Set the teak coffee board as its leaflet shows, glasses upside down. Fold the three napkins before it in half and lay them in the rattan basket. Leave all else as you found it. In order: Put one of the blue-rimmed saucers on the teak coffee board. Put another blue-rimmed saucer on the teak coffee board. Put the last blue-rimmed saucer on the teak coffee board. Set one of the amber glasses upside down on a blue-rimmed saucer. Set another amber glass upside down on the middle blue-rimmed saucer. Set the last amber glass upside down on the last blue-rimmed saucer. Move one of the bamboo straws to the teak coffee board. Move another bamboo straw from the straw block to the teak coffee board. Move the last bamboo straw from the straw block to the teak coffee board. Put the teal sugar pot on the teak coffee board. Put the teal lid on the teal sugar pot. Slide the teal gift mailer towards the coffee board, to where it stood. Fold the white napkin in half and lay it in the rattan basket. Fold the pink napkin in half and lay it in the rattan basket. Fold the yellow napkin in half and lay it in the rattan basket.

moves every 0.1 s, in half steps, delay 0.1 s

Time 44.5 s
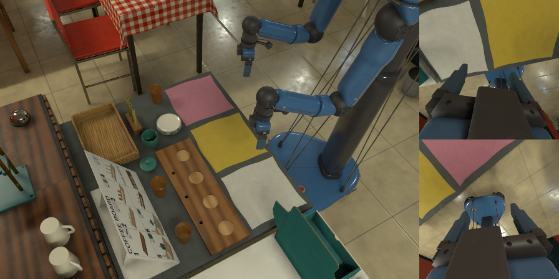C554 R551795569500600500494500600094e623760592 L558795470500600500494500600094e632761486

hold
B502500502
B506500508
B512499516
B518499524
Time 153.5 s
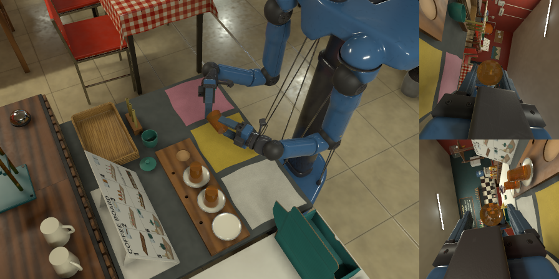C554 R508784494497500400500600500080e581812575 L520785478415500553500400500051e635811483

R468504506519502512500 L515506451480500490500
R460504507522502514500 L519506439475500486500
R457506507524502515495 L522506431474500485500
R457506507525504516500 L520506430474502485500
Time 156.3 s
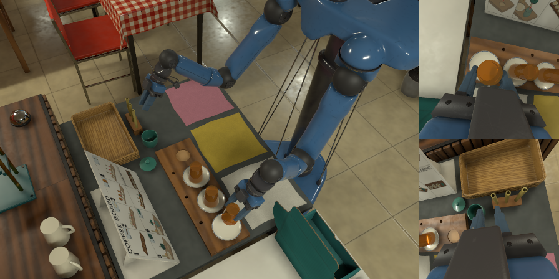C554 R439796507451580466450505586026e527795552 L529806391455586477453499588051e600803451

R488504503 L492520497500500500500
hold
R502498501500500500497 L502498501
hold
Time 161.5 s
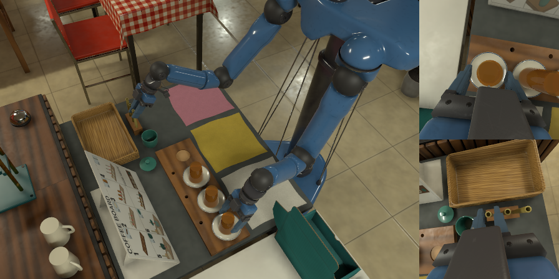C554 R430804504449581471450500587023e525793550 L527817390457587474453503588075e602805454

R500500500 L500498500
R500500500500500500497 L500496500
L502490501
L502482501
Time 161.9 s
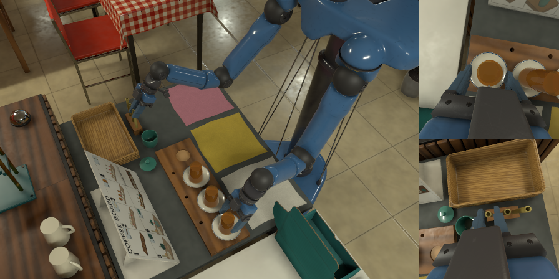C554 R430804504449581471450500587023e525793550 L528816390458587474453503588075e602805454

R500500500500500500494 L503470502
R500500500500500500494 L505462504
R500498500500500500494 L504458501
R500498500500500500495 L504460501
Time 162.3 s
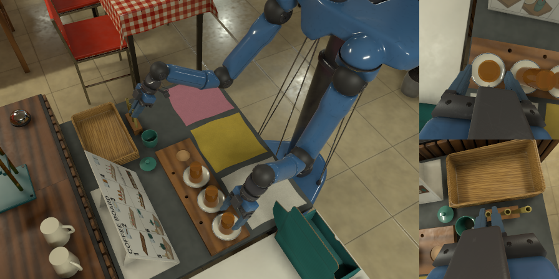C554 R430805504449581471450500587012e525793550 L528809391457587474453503588075e600804452

R500500500500500500496 L503468502
L502476501
R502500501500500500497 L502488501
R502498501500500500497
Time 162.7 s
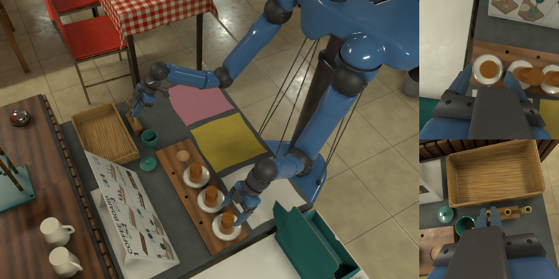C554 R430805504449581471450500587011e525793550 L529803391457587474453503588075e598802450

R500498500500500500497
R500500500500500500497
R500500500500500500504
hold
hold
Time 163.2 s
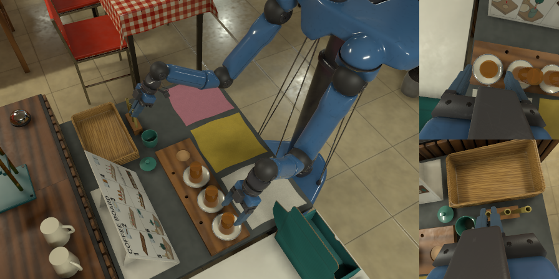C554 R430805504449581471450500587011e525793550 L529803391457587474453503588075e598802450

hold
R501496498 L506498502502500501500
R500490500 L514496505500500503500
R502484501 L523494510499500504500
R502482501 L528494513498500506500
R500482500 L529492512498500506500
